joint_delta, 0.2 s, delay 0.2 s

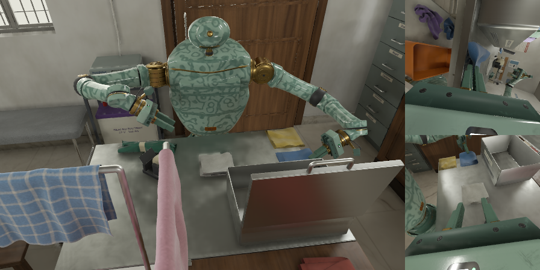R joints 115 70 -85 118 151 -65 -35, 482 -158 197, 7 82 -57, 99 1 14, 40. L joints 16 63 7 89 153 -93 32, 503 393 26, 31 -84 -45, 2 -46 89, 3. Torso joints 167. Base. Camera 1332 -43 769, -81 0 -59, 2 100 -3

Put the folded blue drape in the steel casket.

L489545522561487529545501 B500500500
